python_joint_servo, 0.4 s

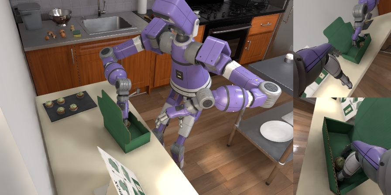R joints 83 42 -81 113 51 -63 37, 449 -60 875, -14 -6 -99, 79 59 -15, 75, tips 15 1 125, 24 92 125, 7 91 125, -10 41 64. L joints 64 82 -45 130 85 -44 -4, 417 202 1016, 11 -13 -99, -66 73 -17, 96, tips 15 12 123, 21 -104 125, 4 -106 126, -13 -106 122. Torso joints 459. Base. Camera 1111 615 1772, -62 -50 -60, -66 75 5
right.servo_j([1.453, 0.741, -1.421, 1.966, 0.886, -1.095, 0.650])
right.gripper.move(0.075)
right.move_thumb(0.015, 0.001, 0.125)
right.move_index(0.024, 0.092, 0.125)
right.move_middle(0.007, 0.091, 0.125)
right.move_ring(-0.010, 0.041, 0.064)
left.servo_j([1.110, 1.425, -0.790, 2.265, 1.491, -0.770, -0.063])
left.gripper.move(0.096)
left.move_thumb(0.015, 0.012, 0.123)
left.move_index(0.021, -0.104, 0.125)
left.move_middle(0.004, -0.106, 0.126)
left.move_ring(-0.013, -0.106, 0.122)
torso.move(0.459)
base.move(0.000, 0.000, 0.000)

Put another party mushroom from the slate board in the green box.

right.servo_j([1.472, 0.748, -1.408, 1.993, 0.907, -1.123, 0.657])
right.gripper.move(0.076)
right.move_middle(0.007, 0.092, 0.125)
right.move_ring(-0.010, 0.040, 0.066)
left.move_index(0.021, -0.106, 0.124)
left.move_ring(-0.013, -0.107, 0.122)
